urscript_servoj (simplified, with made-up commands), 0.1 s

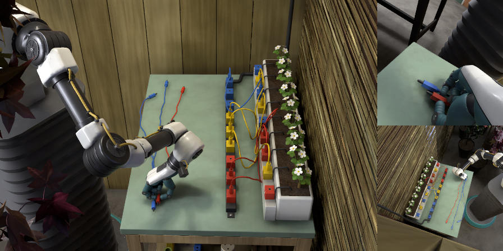R joints -25 53 99 75 -100 -122, 122 -444 2, -14 -12 -98, -65 76 0, 1, tips 18 37 105, 18 62 106, 6 44 71, -10 41 63, -22 39 57. Torso joints 439. Base. Camera -593 -1267 1242, 55 52 -65, 66 -75 -4
servoj([-0.4379, 0.9185, 1.7263, 1.3093, -1.7377, -2.1218])
rq_move(253)
set_thumb([0.018, 0.037, 0.105])
set_index([0.018, 0.062, 0.106])
set_middle([0.006, 0.044, 0.071])
set_ring([-0.010, 0.041, 0.063])
set_little([-0.022, 0.039, 0.057])
set_torso([0.439])
set_base([0.000, 0.000, 0.0000])

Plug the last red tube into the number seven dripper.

servoj([-0.4821, 1.0064, 1.7930, 1.3956, -1.6954, -2.0690])
rq_move(255)
set_thumb([0.018, 0.040, 0.104])
set_index([0.018, 0.060, 0.106])
set_little([-0.021, 0.039, 0.057])
set_base([0.000, 0.000, 0.0004])
